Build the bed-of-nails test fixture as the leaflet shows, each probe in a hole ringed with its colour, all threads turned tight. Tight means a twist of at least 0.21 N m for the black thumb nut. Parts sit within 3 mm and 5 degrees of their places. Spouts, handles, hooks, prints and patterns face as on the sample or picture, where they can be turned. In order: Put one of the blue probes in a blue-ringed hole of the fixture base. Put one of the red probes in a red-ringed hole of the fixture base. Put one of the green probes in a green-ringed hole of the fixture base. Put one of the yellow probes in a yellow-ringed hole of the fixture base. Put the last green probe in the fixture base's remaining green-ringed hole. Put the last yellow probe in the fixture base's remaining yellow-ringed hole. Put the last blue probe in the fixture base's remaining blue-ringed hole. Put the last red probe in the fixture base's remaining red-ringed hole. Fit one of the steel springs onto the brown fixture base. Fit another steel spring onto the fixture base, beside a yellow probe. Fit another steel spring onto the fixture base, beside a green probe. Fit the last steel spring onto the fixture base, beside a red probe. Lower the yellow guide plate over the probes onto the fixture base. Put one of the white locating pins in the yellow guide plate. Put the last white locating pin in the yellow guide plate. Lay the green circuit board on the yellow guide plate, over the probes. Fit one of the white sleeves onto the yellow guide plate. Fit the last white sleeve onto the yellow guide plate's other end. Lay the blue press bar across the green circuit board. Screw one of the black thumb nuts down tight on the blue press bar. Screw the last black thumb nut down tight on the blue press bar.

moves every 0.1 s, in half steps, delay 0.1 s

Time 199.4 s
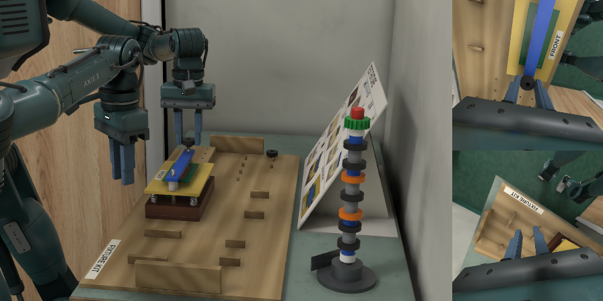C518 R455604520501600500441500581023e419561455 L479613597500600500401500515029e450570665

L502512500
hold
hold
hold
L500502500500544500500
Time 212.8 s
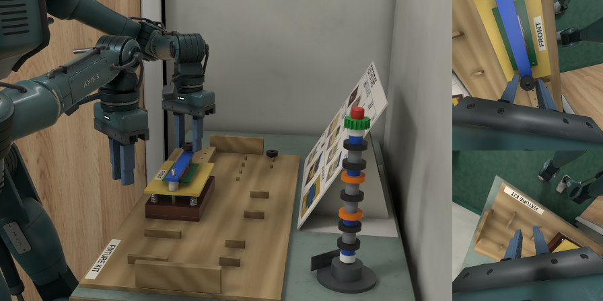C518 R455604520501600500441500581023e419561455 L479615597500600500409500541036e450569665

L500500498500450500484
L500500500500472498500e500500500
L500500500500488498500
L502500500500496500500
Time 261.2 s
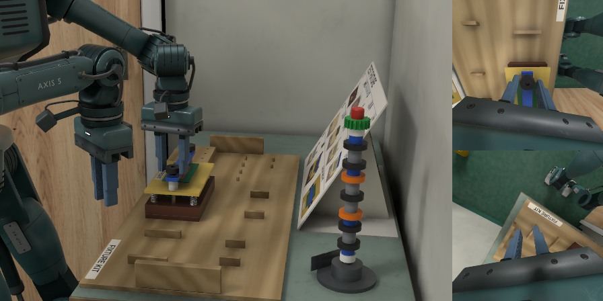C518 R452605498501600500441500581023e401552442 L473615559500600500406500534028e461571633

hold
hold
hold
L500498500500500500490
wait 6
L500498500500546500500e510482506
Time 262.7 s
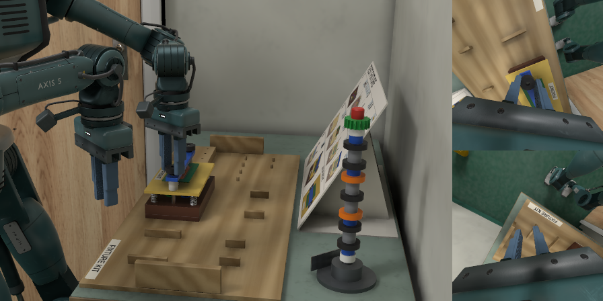C518 R452605498501600500441500581023e401552442 L473615559500600500444500583027e464565634

L500498502500608500500
L500498502500608500500
L500498502500608500500
L500498502500610500500
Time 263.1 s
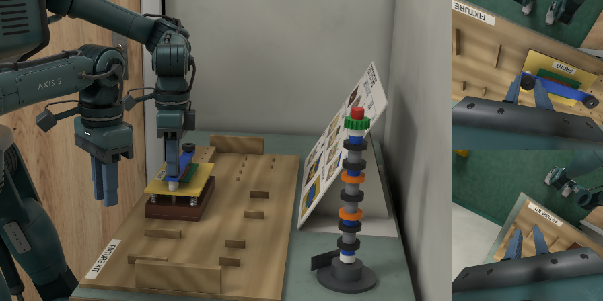C518 R452605498501600500441500581023e401552442 L473615559500600500523500597027e466560634

L500498502500608500500e510472504
L500498502500608500500
L500498502500608500500
L500498502500610500500
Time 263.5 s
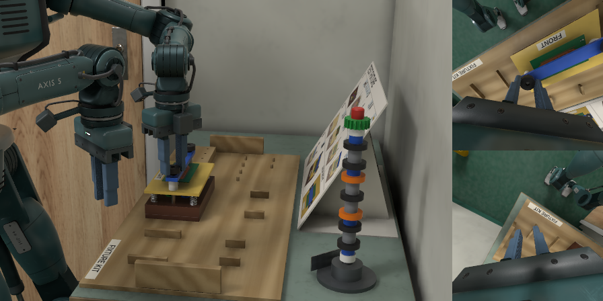C518 R452605498501600500441500581023e401552442 L473615559500600500587500549027e468555634

L500498502500608500500
L500498502500608500500e508476502
L500498502500608500500
L500498502500610498500
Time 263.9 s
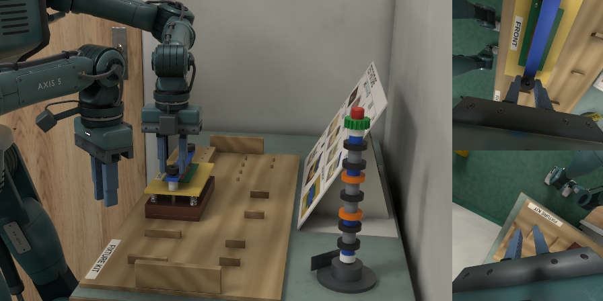C518 R452605498500600500441500581023e401552442 L473615559499600499591500459027e470551634

L500498504500608498500
L502498502500608500500
L502498502500608500500e504480500
L502498502500608498500
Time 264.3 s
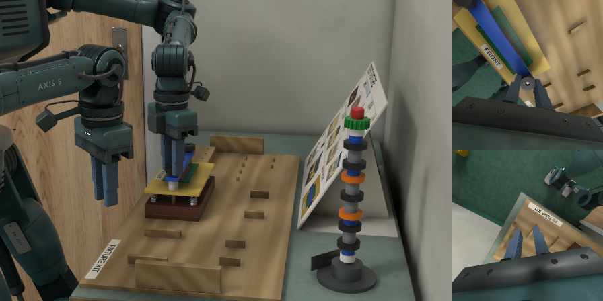C518 R452605498501600500441500581023e401552442 L473615559499600500541500409027e470547634

L502498502500608498500
L502498502498610498500
L502498502498610500500
L502498502500608500500e504480500
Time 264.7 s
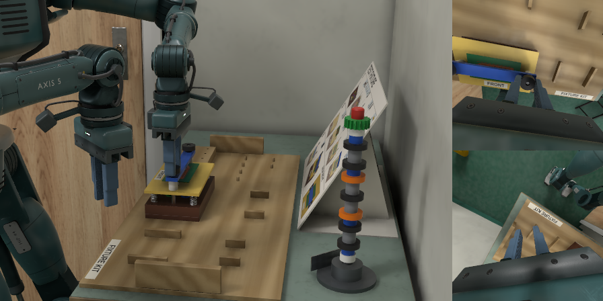C518 R452605498501600500441500581023e401552442 L473615559500600499460499408027e471545633

L502498502500604500500
L502498502500578500500
L502498502500550500510
L502498502500528500508
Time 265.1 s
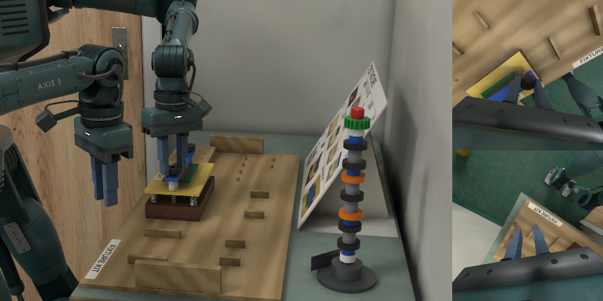C518 R452605498501600500441500581023e401552442 L473615559500600499412499453027e472542633

L502498502500514500500
hold
R500500500
hold
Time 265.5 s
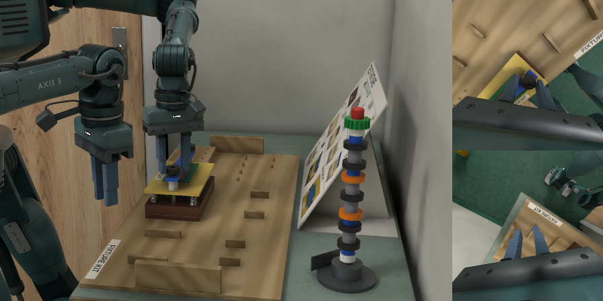C518 R452605498501600500441500581023e401552442 L473615559500600499408499462035e472542633

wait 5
L498502500
hold
hold
hold
L500500500500454500500
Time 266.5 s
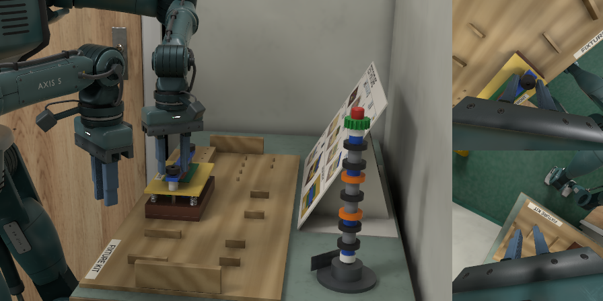C518 R452605498501600500441500581023e401552442 L473615559500600499408499462035e472542633

L500500500500408500500
L500500500500394500500e498510502
L500500500500392500500
L500500500500390500500
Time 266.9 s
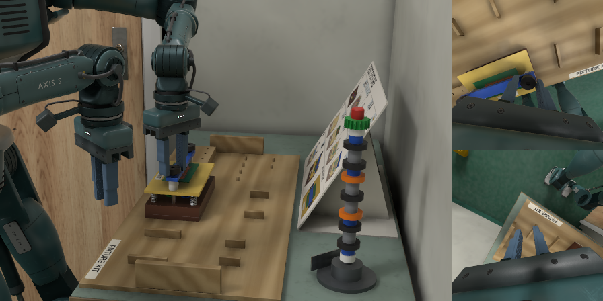C518 R452605498501600500441500581023e401552442 L473615559500600499450499414035e471545634

L500500500500392500500e498510502
L500500500500390500500
L502500500500392500500
L500500500500390502500
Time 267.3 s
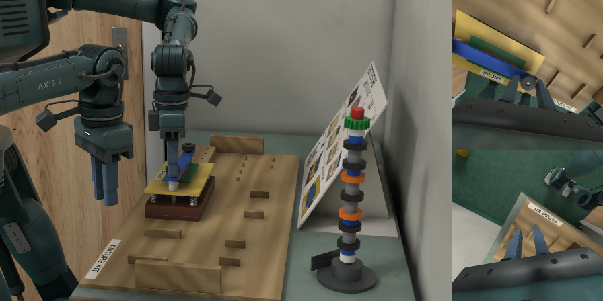C518 R452605498501600500441500581023e401552442 L473615559500600499530499405035e470548634

L500500500500392502500
L500500500500392500500e496512502
L500500500500392500500
L500500500500390500500
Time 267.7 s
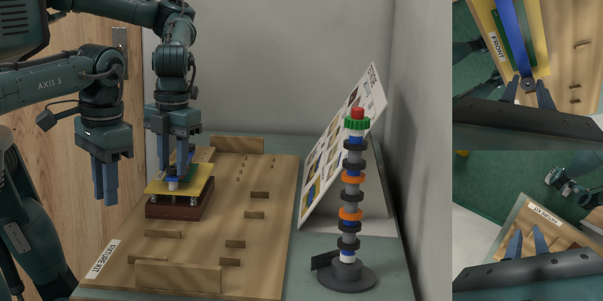C518 R452605498501600500441500581023e401552442 L473615559500600499591499458035e469551635

L500502500500390500500
L500500500500392502500e496514500
L500500500500392502500
L500500500500392500500
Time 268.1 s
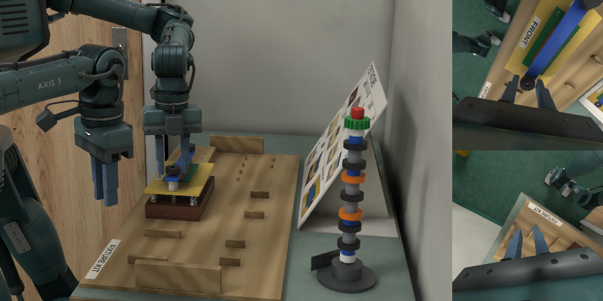C518 R452605498500600500441500581023e401552442 L473615559500600499592501538035e468555635

L498500500500390500500
L500500498500392500500
L500500498500392500500e492518498
L500500500500392500500
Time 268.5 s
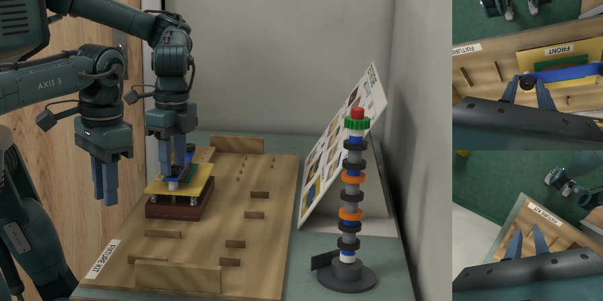C518 R452605498501600500441500581023e401552442 L473615559500600499534501594035e466560635

L500500500500392502500
L500500500500390502500
L500500500500390500500e490522498
L500500500500392500500
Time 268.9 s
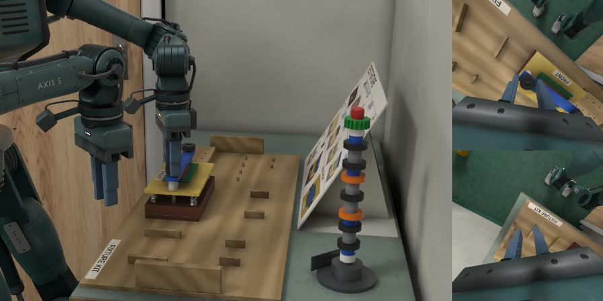C518 R452605498501600500441500581023e401552442 L473615560499600500453500588035e464566634

L498500498500398500500
L500500498500422500500
L500500500500450500485
L500500500500472500500
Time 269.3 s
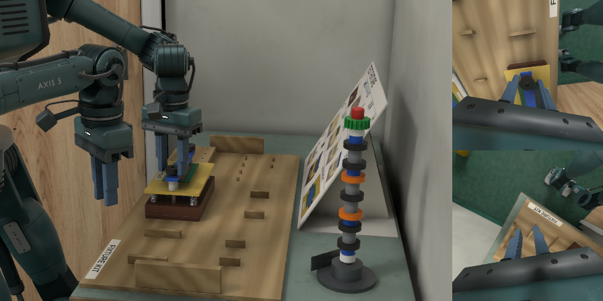C518 R452605498501600500441500581023e401552442 L473615559500600499409500540035e461570633

L500500500500488500500
L500500500500496500500
hold
hold
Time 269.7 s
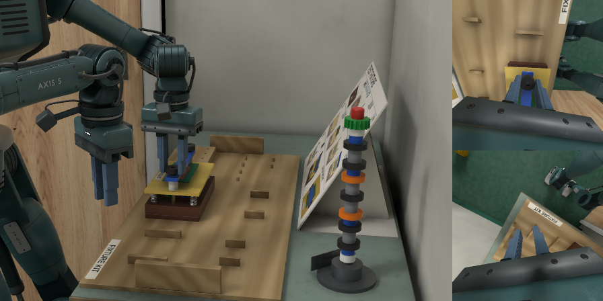C518 R452605498501600500441500581023e401552442 L473615559499600499405500531027e461571633

L500500500500500500490
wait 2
L500500502500546498500e510482506
L500500502500592498500
L500500502500606500500
L500500502500610500500
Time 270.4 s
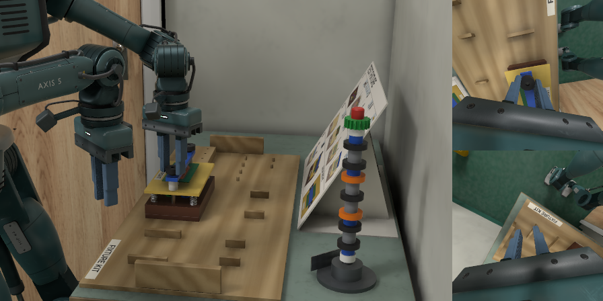C518 R452605498501600500441500581023e401552442 L473615559500600499428500569027e463567634

L500500502500610498500
L500500502500610498500e514470503
L500500502500608500500
L500500502500608500500
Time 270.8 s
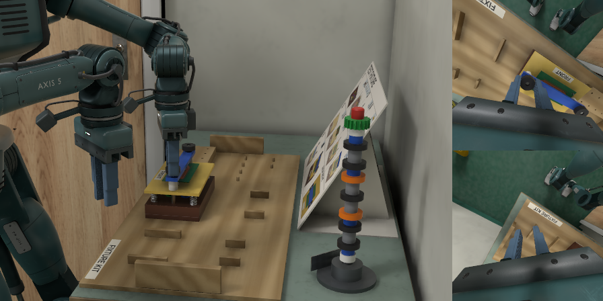C518 R452605498501600500441500581023e401552442 L473615559500600499503501600027e466561635

L500500502500610500500
L500500500500610500500e510474500
L500500500500608500500
L500500500500610500500
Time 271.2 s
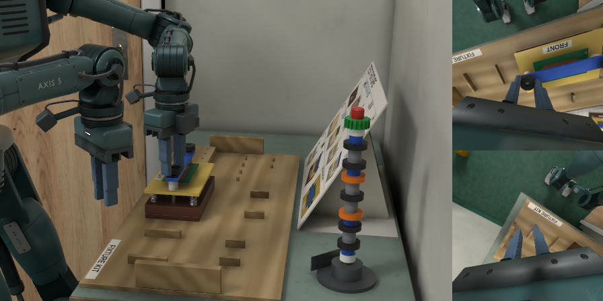C518 R452605498501600500441500581023e401552442 L473615559500600499575501566027e468556635

L500500502500610498500
L500500502500610498500
L500500500500610498500e508476498
L500500500500608498500
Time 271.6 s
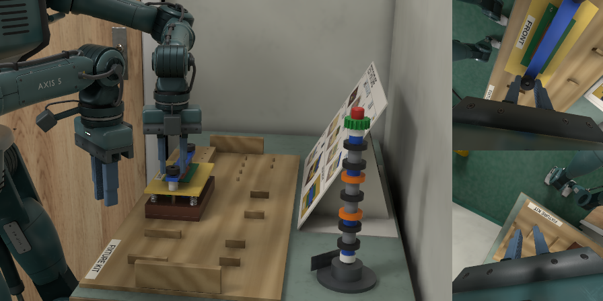C518 R452605498501600500441500581023e401552442 L473615559499600499599501488027e469552634

L500500500500608498500
L500502502500608498500
L500502502500608498500
L500502502500610498500e504480500
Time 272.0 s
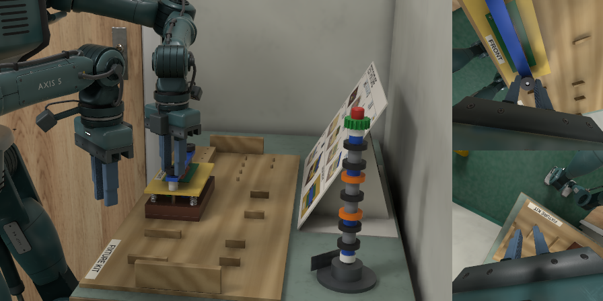C518 R452605498501600500441500581023e401552442 L473615559500600500559500419027e470548634

L500502502500610500500
L500502502500608500500
L500502502500610500500
L500502502500610500500
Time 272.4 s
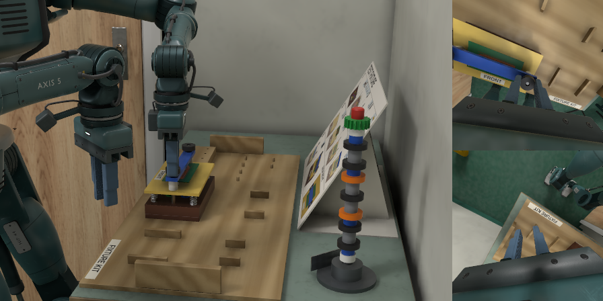C518 R452605498501600500441500581023e401552442 L473615559500600500479500402027e471545633

L500502502500608500500e504482498
L500502502500604500500
L500502504500578500500
L500500504500548500510
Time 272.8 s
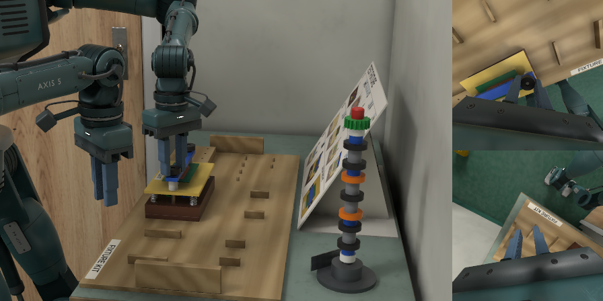C518 R452605498501600500441500581023e401552442 L473615559500600499416500445027e472542633

L500500504500526500509
L500500500500514500500
L500500498500506500500
hold
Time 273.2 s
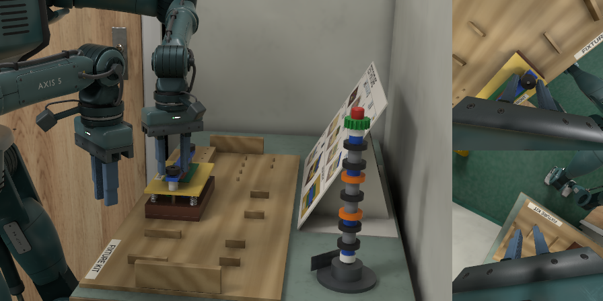C518 R452605498501600500441500581023e401552442 L473615559500600500408500462036e472542633

hold
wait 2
L500500500500454500500
L500500500500408500500
L500500500500392500500e498510504
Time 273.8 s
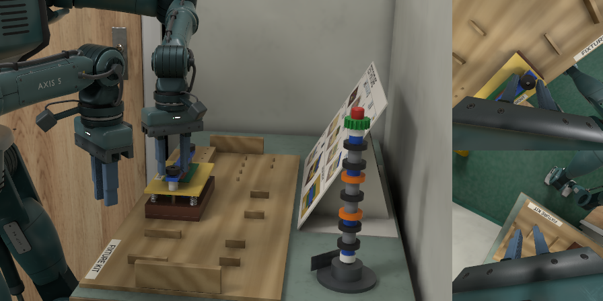C518 R452605498501600500441500581023e401552442 L473615559500600500420500440036e471543633

L500500500500392500500
L500500500500392500500
L500500500500392500500
L500502500500392500500e498508500
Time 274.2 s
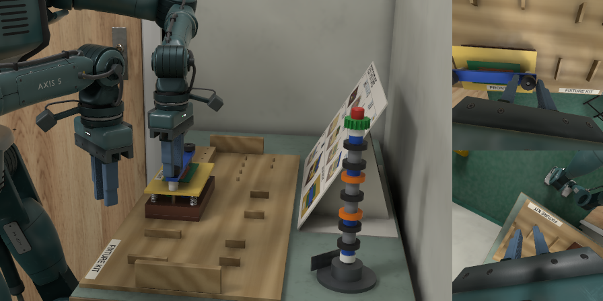C518 R452605498501600500441500581023e401552442 L473615559500600499489499401036e471546634

L500500500500390500500
L500500500500390500500
L500500500500392500500
L500500500500390500500
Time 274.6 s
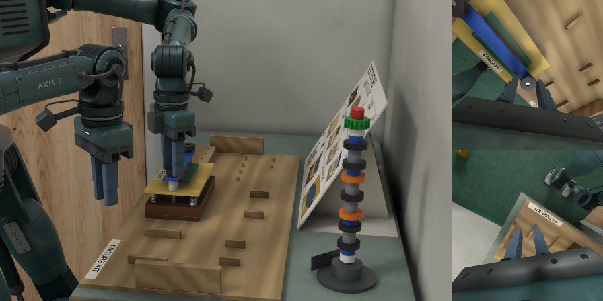C518 R452605498501600500441500581023e401552442 L473615559500600499574499432036e470549634

L500500500500392502500
L500500500500392502500e496514502
L500502500500390500500
L500500498500392500500
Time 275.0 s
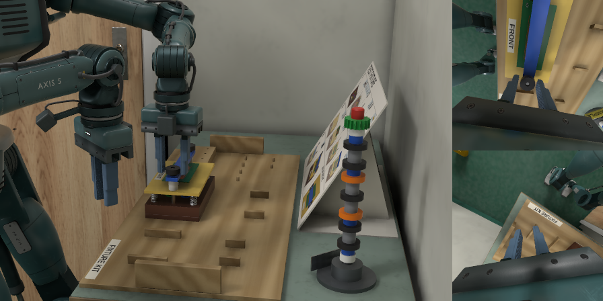C518 R452605498500600500441500581023e401552442 L473615559500600499600500498036e469553635

L500500500500392500500
L500500500500392500500
L498500500500392500500e494516500
L500500500500390500500
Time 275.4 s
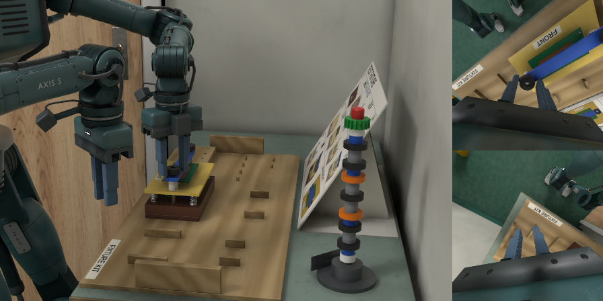C518 R452605498501600500441500581023e401552442 L473615559500600499569501572036e467558635

L500500500500390500500
L500500500500394502500
L500500500500406500484
L500500500500438500500
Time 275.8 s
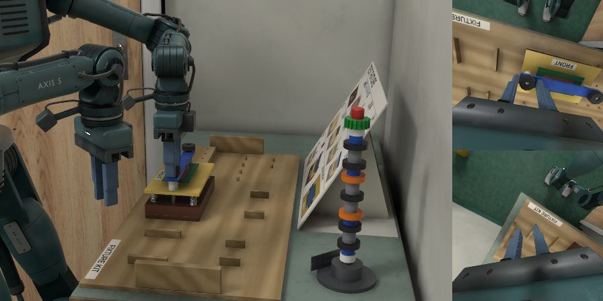C518 R452605498501600500441500581023e401552442 L473615559500600499495501600036e465563634

L500500498500472500500e500500500
hold
hold
hold
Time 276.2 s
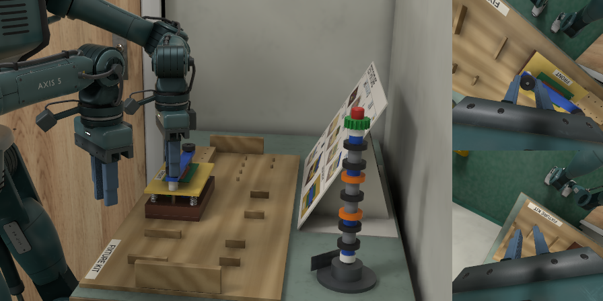C518 R452605498501600500441500581023e401552442 L473615559500600499475501597029e465563634

hold
L500500500500546500500
L500500500500590500500
L500500502500604500500
L500500502500604500500
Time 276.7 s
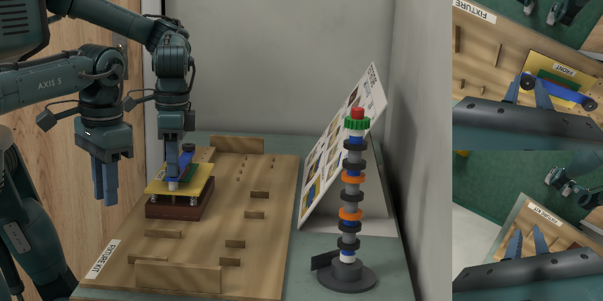C518 R452605498501600500441500581023e401552442 L473615559500600499518501598029e466560635

L500500502500606500500e510474502
L500500500500606500500
L500500500500604498500
L500500502500606498500
